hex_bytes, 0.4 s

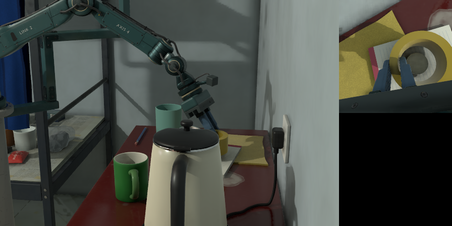R 126 423 1285, 50 84 -23, -42 0 -91, 17. Camera 1292, 0 27 96, 100 0 0

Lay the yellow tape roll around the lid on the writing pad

7897FF8B5800800800FFF
